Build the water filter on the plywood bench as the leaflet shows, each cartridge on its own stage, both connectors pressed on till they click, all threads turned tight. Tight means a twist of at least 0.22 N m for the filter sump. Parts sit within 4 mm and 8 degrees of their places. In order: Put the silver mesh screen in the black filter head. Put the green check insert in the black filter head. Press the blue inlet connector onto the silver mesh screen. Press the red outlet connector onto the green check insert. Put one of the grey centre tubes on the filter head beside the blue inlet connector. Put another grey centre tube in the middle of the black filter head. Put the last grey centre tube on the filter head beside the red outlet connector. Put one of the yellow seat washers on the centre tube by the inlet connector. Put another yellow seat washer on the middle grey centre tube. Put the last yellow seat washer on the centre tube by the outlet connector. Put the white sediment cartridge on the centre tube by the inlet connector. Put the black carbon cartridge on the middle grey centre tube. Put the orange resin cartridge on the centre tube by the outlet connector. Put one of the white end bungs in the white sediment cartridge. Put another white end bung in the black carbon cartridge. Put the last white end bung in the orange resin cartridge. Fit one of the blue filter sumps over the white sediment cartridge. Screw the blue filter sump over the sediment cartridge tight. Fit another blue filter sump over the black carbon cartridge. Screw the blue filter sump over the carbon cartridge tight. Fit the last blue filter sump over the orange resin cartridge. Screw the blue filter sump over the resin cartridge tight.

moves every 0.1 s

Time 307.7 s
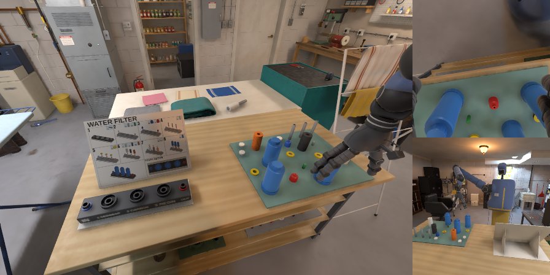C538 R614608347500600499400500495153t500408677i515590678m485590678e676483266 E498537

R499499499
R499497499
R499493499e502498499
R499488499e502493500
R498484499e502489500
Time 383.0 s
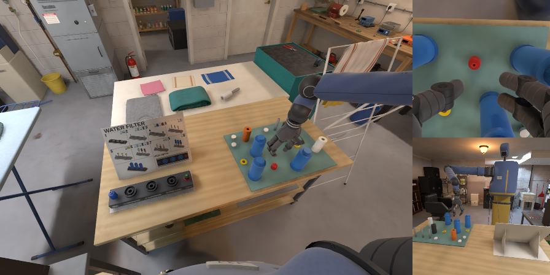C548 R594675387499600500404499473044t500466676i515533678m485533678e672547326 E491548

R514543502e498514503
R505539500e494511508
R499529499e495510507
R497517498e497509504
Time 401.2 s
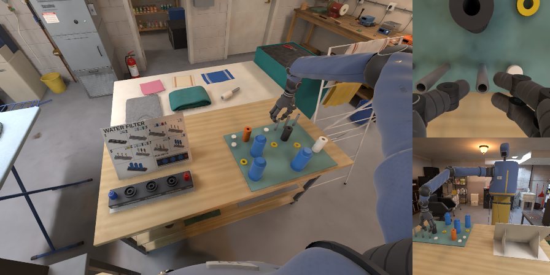C548 R619692465500600500403500475030t500473677i515525678m485525678e629556365 E491548

Rt500504500i500496500m500497500
Rt500505500i500495500m500496500
Rt500505500i500495500m500496500
Rt500505500i500495500m500496500
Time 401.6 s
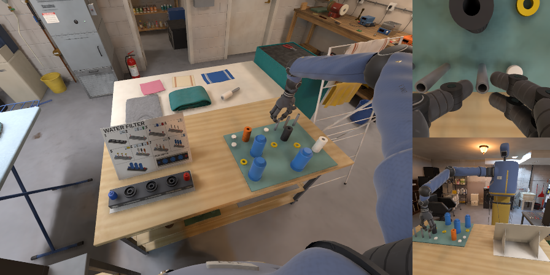C548 R619692465500600500403500475021t500478677i515520678m485521678e629556365 E491548

Rt500505500i500495500m500496500
Rt500505500i500495500m500496500
Rt500505500i500495500m500496500
Rt500505500i500495500m500496500
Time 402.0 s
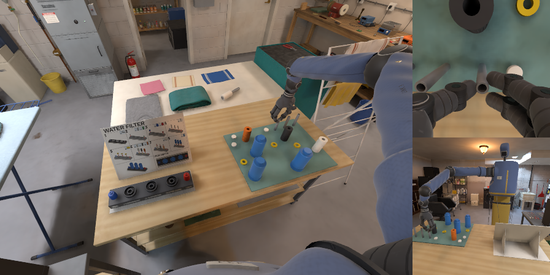C548 R619692465500600500403500475010t500484677i515516678m485517678e628556365 E491548

Rt500500499i500500499m500496500
Rt500499499i500500499m500496500
Rm500496500
Rm500495500
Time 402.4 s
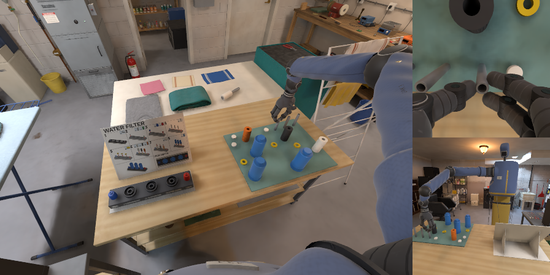C548 R619692465500600500403500475009t500483676i515516678m485512678e628556365 E491548

Rm500495500
Rt500499500m500495500
Rt500502499i500498499m500500499
Rt500504499i500497499m500499499
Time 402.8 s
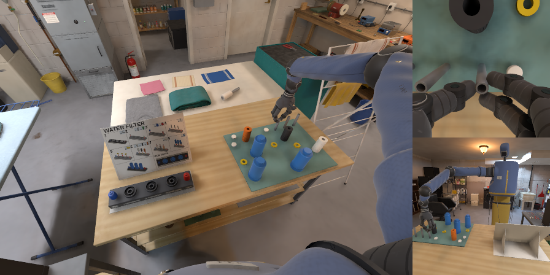C548 R619692465500600500403500475007t500483676i515516678m485508677e628556365 E491548

Ri500497499m500500499
hold
Ri500496499
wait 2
R499491498
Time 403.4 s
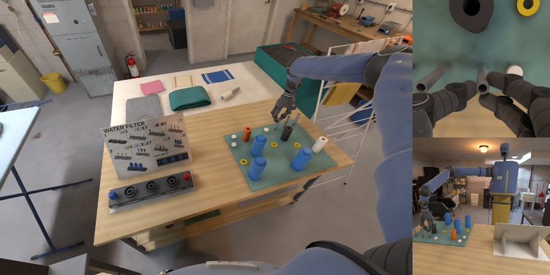C548 R619692465500600500403500475005t500484676i515516678m485508677e628556365 E491548

R499485498
R499481498
R499479498
R498475498
